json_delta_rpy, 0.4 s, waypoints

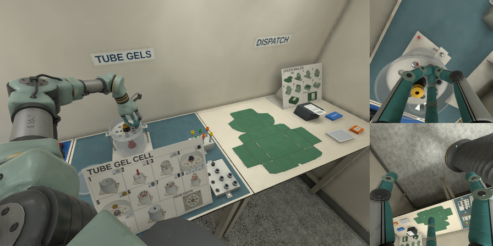R 307 -462 1345, 0 0 -100, 0 100 0, 142, tips 0 -82 147, 71 41 147, -71 41 147. L 468 595 1029, 14 -10 -99, 48 -87 15, 0, tips 0 9 148, 6 -2 147, -6 -2 147. Base. Head 33 40. Camera 94 44 1551, 64 41 -65, 54 -84 0

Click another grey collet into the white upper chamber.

{"right": {"position": {"x": 0.8, "y": -0.3, "z": -0.4}, "rotation": {"roll": -0.1, "pitch": 0.1, "yaw": 0.0}}, "left": {"position": {"x": -2.0, "y": -0.3, "z": -14.1}, "rotation": {"roll": 0.0, "pitch": 0.4, "yaw": 0.0}, "thumb": {"thumb_x": 0.0, "thumb_y": -5.1, "thumb_z": -3.1}, "index": {"index_x": -5.8, "index_y": 2.9, "index_z": -3.2}, "middle": {"middle_x": 6.5, "middle_y": 2.7, "middle_z": -2.7}}, "base": {"forward": -0.1, "left": -0.1, "turn_left": 0.0}}
